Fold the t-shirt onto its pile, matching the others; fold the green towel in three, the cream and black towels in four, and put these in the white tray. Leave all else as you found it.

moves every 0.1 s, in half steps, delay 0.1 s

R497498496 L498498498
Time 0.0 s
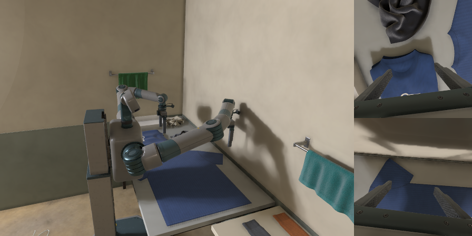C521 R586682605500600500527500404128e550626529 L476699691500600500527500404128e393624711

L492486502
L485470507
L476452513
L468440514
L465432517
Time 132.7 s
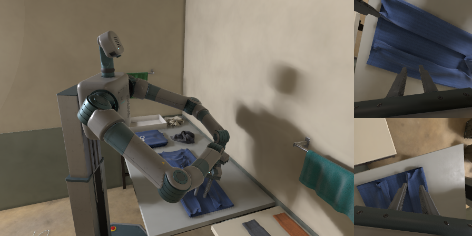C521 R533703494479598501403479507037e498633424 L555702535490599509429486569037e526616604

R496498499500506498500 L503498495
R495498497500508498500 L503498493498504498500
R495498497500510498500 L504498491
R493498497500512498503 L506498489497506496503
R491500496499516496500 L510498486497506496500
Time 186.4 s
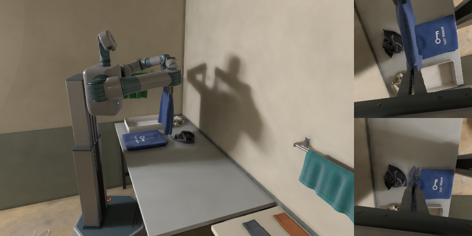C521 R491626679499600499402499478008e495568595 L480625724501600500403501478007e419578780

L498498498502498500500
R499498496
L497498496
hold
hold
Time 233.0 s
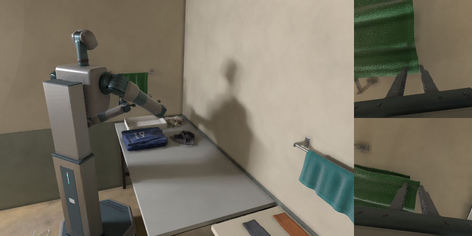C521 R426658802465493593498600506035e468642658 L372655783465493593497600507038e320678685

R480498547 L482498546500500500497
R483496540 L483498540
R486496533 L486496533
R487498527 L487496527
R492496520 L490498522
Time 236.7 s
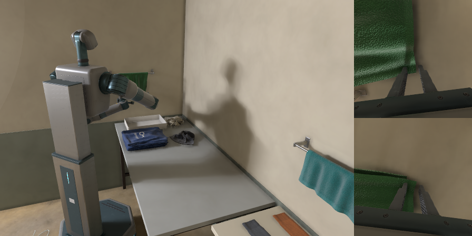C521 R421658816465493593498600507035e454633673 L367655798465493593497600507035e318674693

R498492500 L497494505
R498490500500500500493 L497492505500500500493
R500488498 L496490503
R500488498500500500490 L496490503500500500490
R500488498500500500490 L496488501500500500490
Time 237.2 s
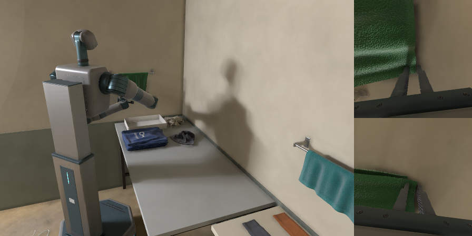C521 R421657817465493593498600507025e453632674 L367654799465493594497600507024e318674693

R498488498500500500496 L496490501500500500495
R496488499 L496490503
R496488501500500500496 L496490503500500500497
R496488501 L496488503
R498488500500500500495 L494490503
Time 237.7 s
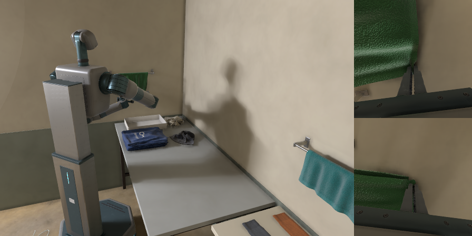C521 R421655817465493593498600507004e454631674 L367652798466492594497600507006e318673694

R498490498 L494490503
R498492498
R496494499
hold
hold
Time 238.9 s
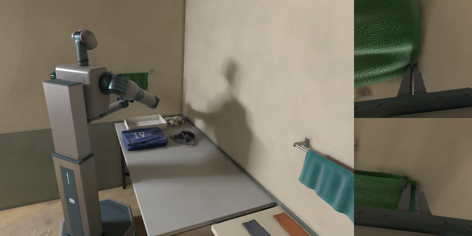C521 R421653817465493593498600507014e456632673 L367651799466493594497600507006e317673694

R499508494
R499512496500500500508
R497514496
R497514496
hold
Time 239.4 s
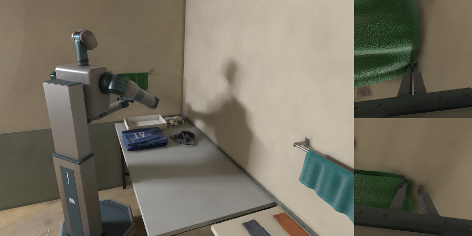C521 R421656816465493593497600507034e455632673 L367651799465493594497600507006e318673694

hold
hold
hold
hold
hold
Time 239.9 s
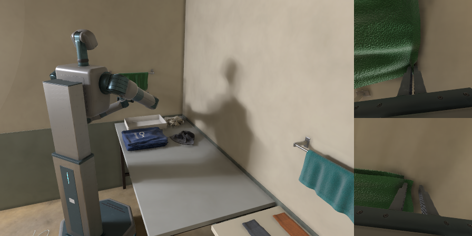C521 R421657816465493593498600507034e455633673 L367651799465493594497600507006e318673694

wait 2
R498498498
R496500503493502497500
R495500505489502496500
R495500507485502495500
R495502507485500495500
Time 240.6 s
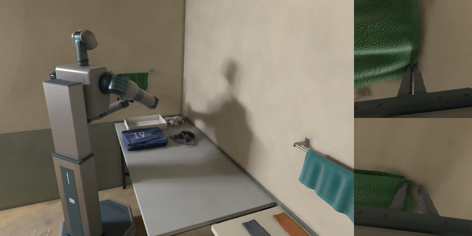C521 R421657817466497594499600503034e455631674 L367651799465493594497600507006e318673694

R495502505489500496500
R496502503493500497500
R496500503
hold
R496500501
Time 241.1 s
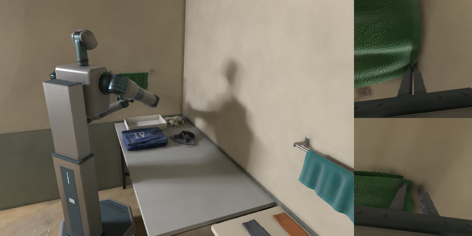C521 R421657818466502594501600498035e456629675 L367650798465493594497600507006e318673694

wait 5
R496504501
R496508501
R496510501
R494510499
R494512499
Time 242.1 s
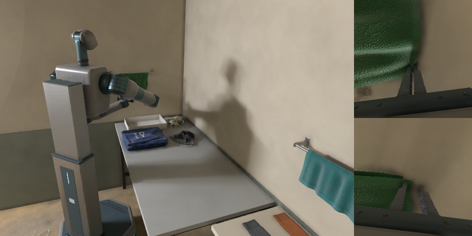C521 R421658818466503594501600498035e456629675 L367650798465493593497600507006e318673694

R494512499
R494512501
R494512501
R494512499
R494512499
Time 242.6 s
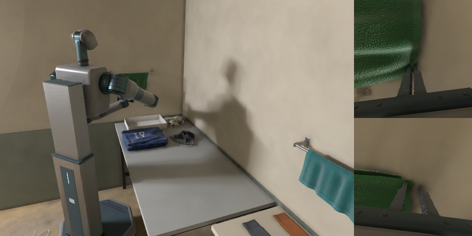C521 R421661818466503594501600498035e454630675 L367650798465493593497600507006e318673694

R494512499
R496512499
R496514501
R496512501
hold
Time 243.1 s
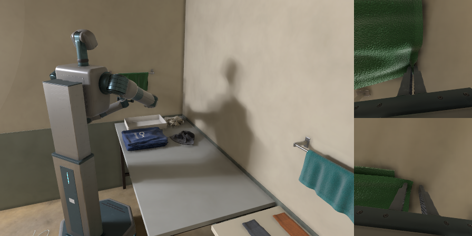C521 R421663818466503594501600498035e452630676 L367650798465493593497600507006e318673694

hold
hold
hold
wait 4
R499498494500500500500
R498498488
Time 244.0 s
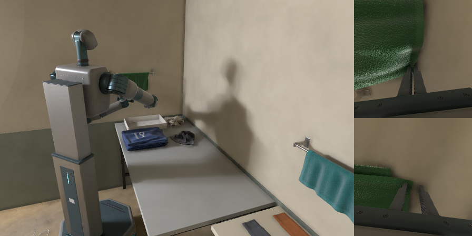C521 R421664818466503594501600498035e452631676 L367650798465493593497600507006e318673694

R499498484
R501494482502500500503
R503488483
R502484487502500502500
R500476492
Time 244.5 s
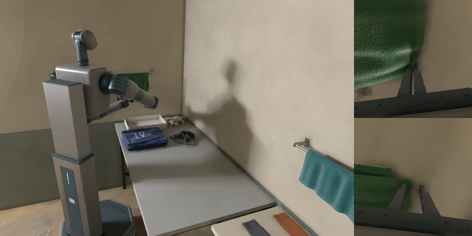C521 R421664816466502594501600498037e455633673 L367650798465493594497600507006e318673694

R498472492
R499470494
R497474496
R496478501
R495484505
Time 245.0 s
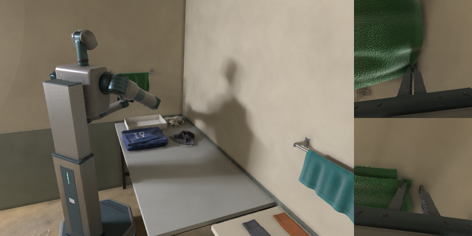C521 R421659815466501594500600499037e459632672 L367650798465493593497600507006e318673694

R494488509
R492492510
R493496507
hold
hold
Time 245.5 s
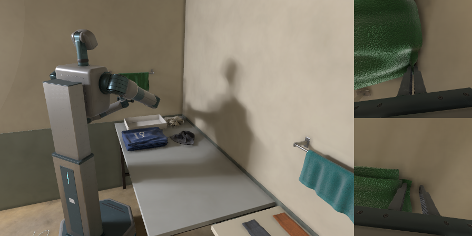C521 R421657817466501594500600499037e457630674 L367650798465493593497600507006e318673694

hold
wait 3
R499500494
R500502492
R503508485
R504512481
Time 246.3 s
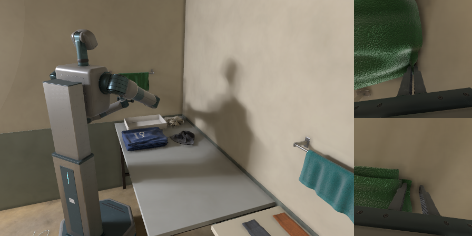C521 R421658817466501594500600499037e457631673 L367650798465493594497600507006e318673694

R507518472
R509520464
R514516455
R517510448
R518502444
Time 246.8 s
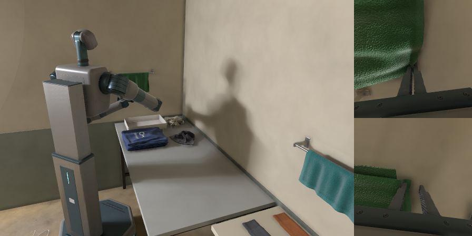C521 R423662811466501594500600499037e461635668 L367650798465493594497600507006e318673694

R519500441
R517498442
R516498446
R512498455
R509496464
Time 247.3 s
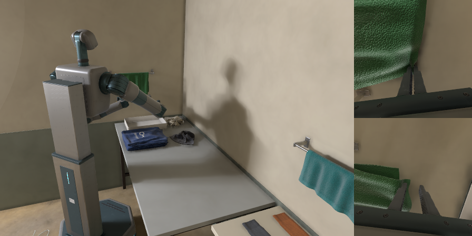C521 R427662800466501594500600499037e469643657 L367650798465493593497600507006e318673694

R507498472
R503496481
hold
R499498494
hold
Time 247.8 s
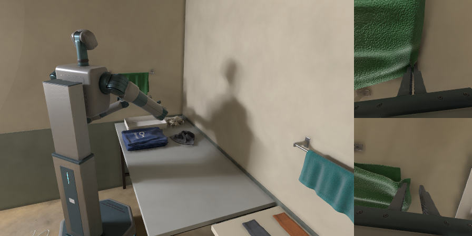C521 R429662796466501594500600499037e472646651 L367650798465493593497600507006e318673694

hold
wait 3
R498498500
hold
hold
hold
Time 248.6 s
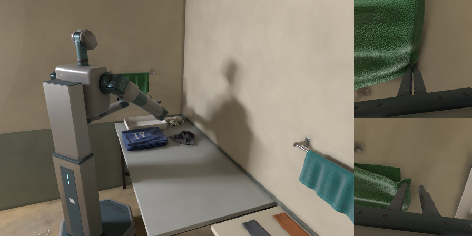C521 R429662796466501594500600499037e473646651 L367650798465493593497600507006e318673694

hold
R498502498
R498506498
R497516496
R499524494
R502530487
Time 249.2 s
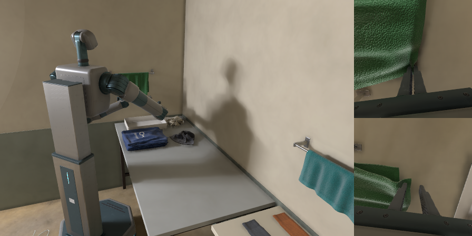C521 R429664796466501594500600499037e472646652 L367650798465493593497600507006e318673694

R504530481
R507526472
R510520466
R511512463
R509506464
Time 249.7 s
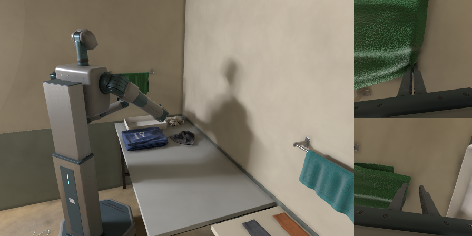C521 R430669791466501594500600499037e473648648 L367650798465493593497600507006e318673694

R508502470
R504500479
R502498487
hold
hold
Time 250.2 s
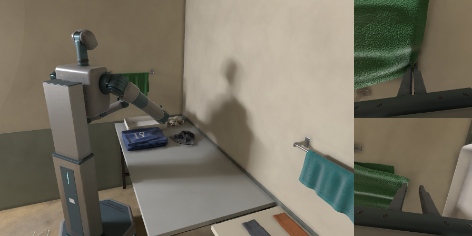C521 R432670787466501594500600499037e476650643 L367650798465493593497600507006e318673694

hold
hold
hold
hold
hold
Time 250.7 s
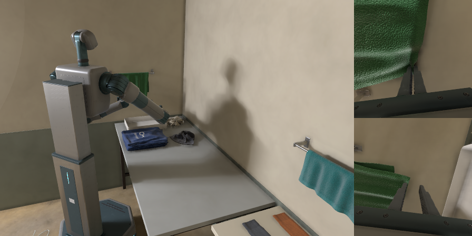C521 R432670787466501594500600499037e476650643 L367650798465493593497600507006e318673694

hold
hold
hold
hold
hold
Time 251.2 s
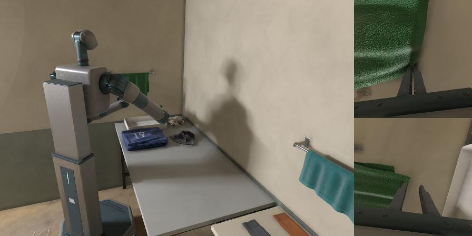C521 R432670787466501594500600499037e476650643 L367650798465493593497600507006e318673694

hold
hold
hold
hold
hold
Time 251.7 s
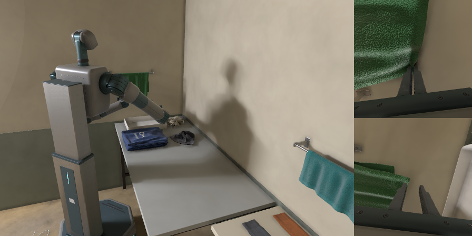C521 R432670787466501594500600499037e476650643 L367650798465493593497600507006e318673694

hold
hold
hold
R496496499
R496492501
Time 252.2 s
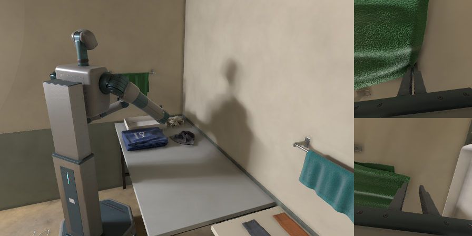C521 R432670787466501594500600499037e476650643 L367650798465493593497600507006e318673694

R494488503
R493484505
R491478508502500500500
R490472512
R489468516
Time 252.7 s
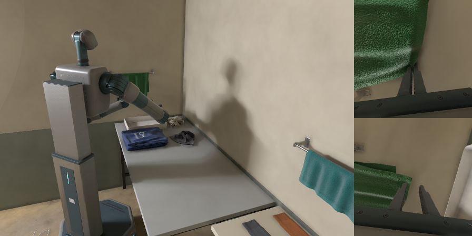C521 R431667788466501594500600499037e476650644 L367650798465493593497600507006e318673694

R486464523
R483464528502498500500
R480468534
R479476541
R478482547
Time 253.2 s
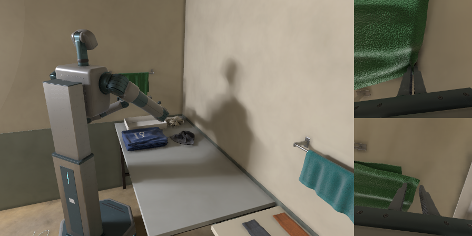C521 R429661793465500594500600500037e474647648 L367650798465493593497600507006e318673694

R477488551
R476492555
R476494555
R478494553
R479494549500502500497
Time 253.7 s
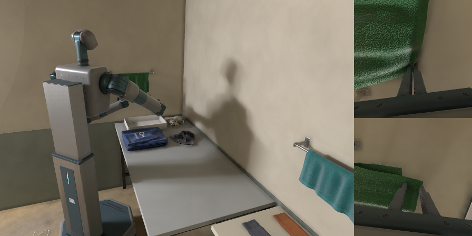C521 R425660804465499594500600501037e469640659 L367650798465493593497600507006e318673694

R482494544500502500509
R484496536
R488494531
R488496523
R491496518
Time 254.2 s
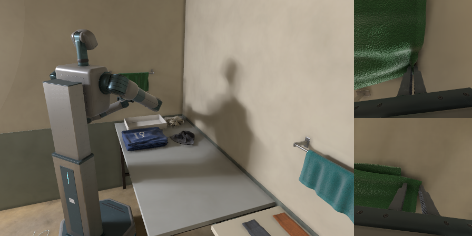C521 R422659813465499594500600501036e461635668 L367650798465493593497600507006e318673694

R492498512
R493498507
R496498503
hold
hold
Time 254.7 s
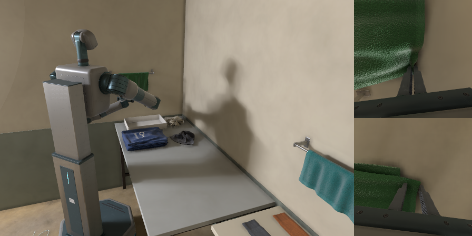C521 R421659815466499594500600501036e458633672 L367650798465493593497600507006e318673694

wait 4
R496496503
R494494509502500502500
R492492514504500501500
R490490514507500503500
R492494512
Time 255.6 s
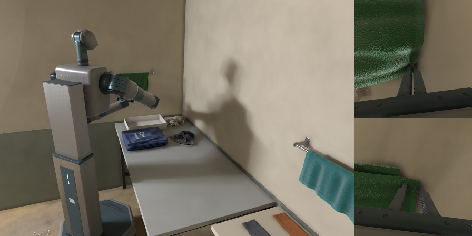C521 R420658817466498594499600502036e456631674 L367650799465493593497600507006e318673694

R493494507
R495494505
hold
R496496503
R496496501
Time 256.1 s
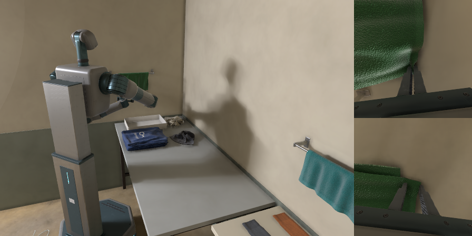C521 R420658818466496594499600504036e453631675 L367650798465493593497600507006e318673694

hold
hold
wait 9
R494496501500500500492
R494494501
R494492501500500500490
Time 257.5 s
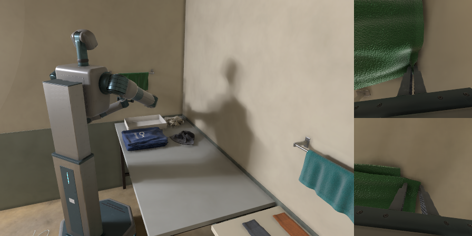C521 R420658818466496594499600504029e453631675 L367650798465493593497600507006e318673694

R494490501
R494490501500500500494
hold
R494490501502500500495
hold
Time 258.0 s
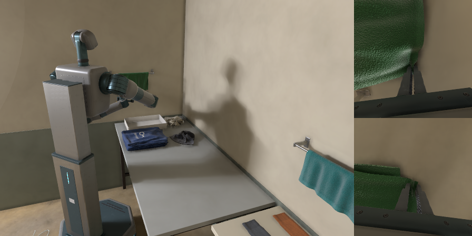C521 R420657818466496594499600503015e454631675 L367650798465493593497600507006e318673694

R494490501500500500495
R494488501
R494490501500500500497
R494488501
hold
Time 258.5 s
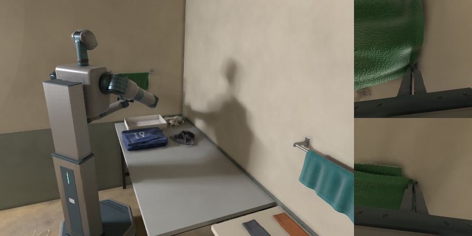C521 R420656818466496594499600504006e454631675 L367650798465493593497600507006e318673694

R494490501
hold
hold
hold
hold
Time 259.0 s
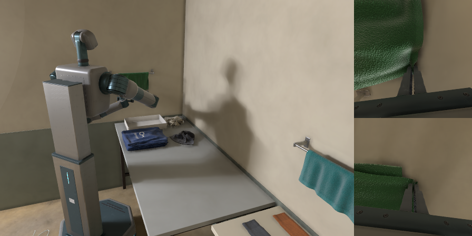C521 R420655818466496594499600504006e455630675 L367650798465493593497600507006e318673694

hold
hold
hold
hold
hold
hold
R492494502
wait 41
R494494499 L496498501
R495494495 L498500498
R496496491500498500500 L500502492498500498500
R499496486 L502504487
R502498477 L506506478
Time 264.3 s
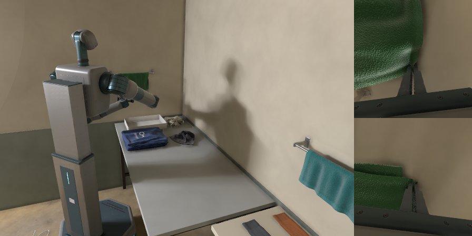C521 R420655818466496594499600504006e456631674 L367651798465493593497600506006e318674693

R508500468498500500500 L509506472498500498500
R513500459 L513508463498500498500
R515498452498500500500 L518506454496500499500
R518498446498500498500 L518506448495500497500
R519498441496498499500 L520504443493500497500
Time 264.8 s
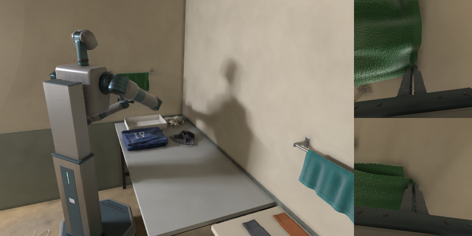C521 R422656811466498594499600502006e464636666 L369653792465496594498600504006e320676689

R521496437493498497500 L521502439493500497500
R522492437493500497500 L522500435491500496500
R522490435493500497500 L522496435491500496500
R522486437493500497500 L522494437491500496500
R523484441493500497500 L519492441491500498500
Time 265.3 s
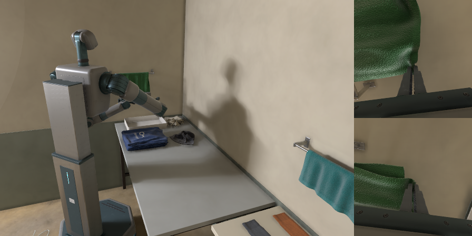C521 R426655801465502594500600498006e471642656 L373653781466501594501600499006e323678683

R520486445493498497500 L518490446491500498500
R517486452 L513490453493500497500e521502484
R515486461495500497500 L511490461493500497500
R510490468 L508490470
R508490476498500498500 L506492477
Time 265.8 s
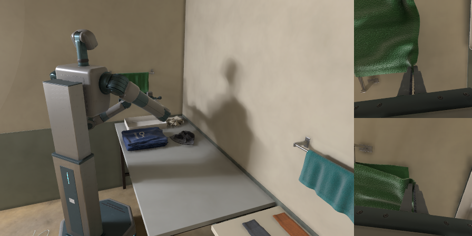C521 R431653790465507593502600494006e478646646 L377652771466507594503600493006e327679678

R505492483 L504492481
R501494485 L501494485498500498500
hold
hold
hold
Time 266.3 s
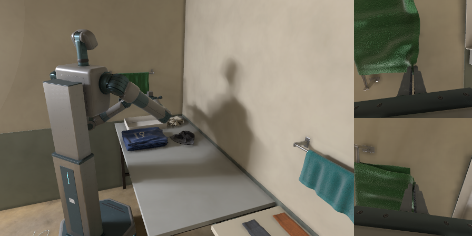C521 R432652787465508593503600493006e479647642 L378651767466509594504600492006e329680676

hold
L500498498
hold
hold
hold
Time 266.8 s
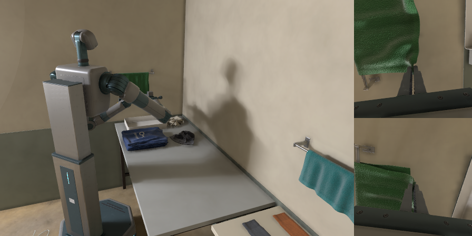C521 R432652787465508593503600493006e480647642 L378651767466509594504600491006e329680676

hold
hold
R498498498498500500500
hold
hold
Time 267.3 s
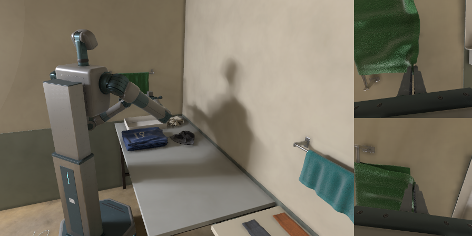C521 R432652787465508593503600492006e480647642 L378651767466509594504600491006e329680676

hold
hold
hold
hold
hold
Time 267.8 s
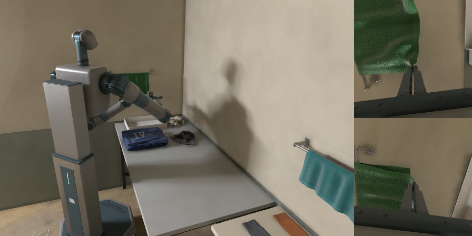C521 R432652787465509593503600492006e480647642 L379651767466509594504600491006e329680676

hold
hold
hold
hold
hold
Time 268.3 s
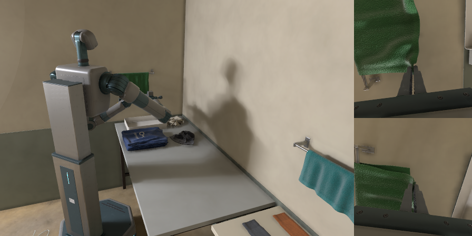C521 R432652787465509593503600492006e480647642 L378651767466509594504600491006e329680676

hold
hold
hold
hold
hold
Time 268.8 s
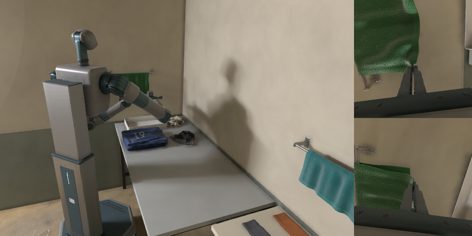C521 R432652787465509593503600492006e480647642 L378651767466509594504600491006e329680676

hold
hold
hold
hold
hold
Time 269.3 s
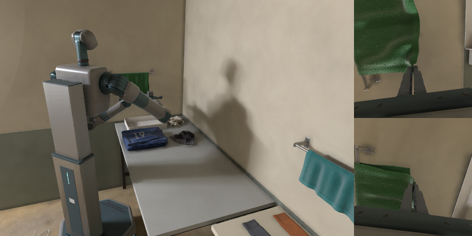C521 R432652787465509593503600492006e480647642 L378651767466509594504600491006e329680676

R499492496 L497494496
R499488494500500498500 L499490494
R502482489 L500484490
R501478485498500498500 L503478485498500500500
R504468481 L504470481
